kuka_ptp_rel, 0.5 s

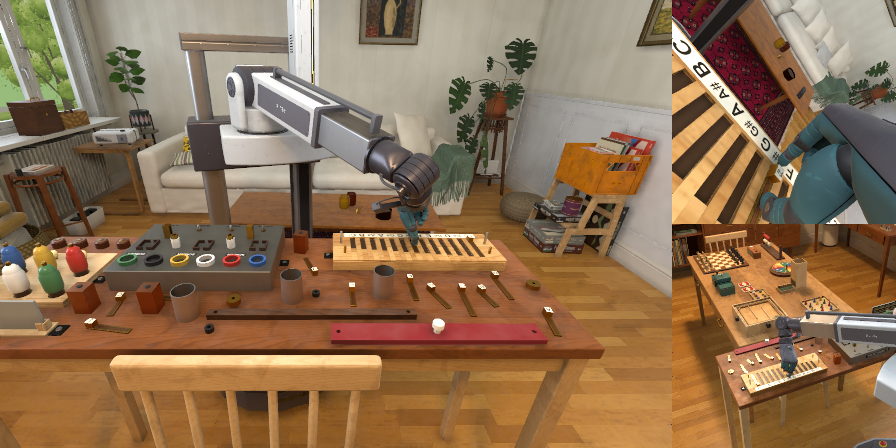R joints -20 79 144 35 -101 -147, 540 286 46, 5 28 -96, -95 31 4, 16, tips 15 22 122, 15 69 123, 6 36 87, -9 31 79, -18 33 71. Torso joints 706. Base. Camera 1156 -144 426, -84 31 -44, 34 94 2

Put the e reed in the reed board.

PTP_REL {A1 -0.05, A2 4.24, A3 -8.1, A4 0.60, A5 -3.41, A6 2.58}
GRIP(12.0)
SET_thumb({thumb_x -1.2, thumb_y 3.1, thumb_z -0.3})
